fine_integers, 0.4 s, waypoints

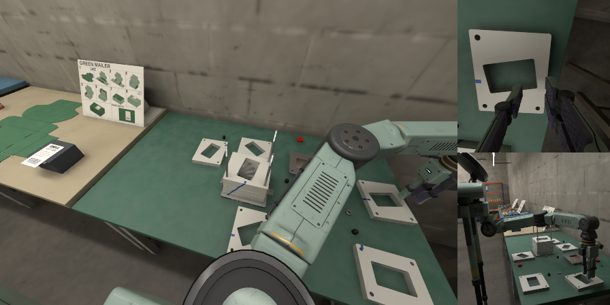R 680 -484 77, -1 0 -100, 15 -99 0, 32. Base. Camera 234 23 570, 67 20 -71, 28 -96 0
68034,-48390,7681,-31318,-2337,146,3213,0,0,0

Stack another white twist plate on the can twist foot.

68291,-49942,4654,-31408,-1607,-5,3213,49,12,3
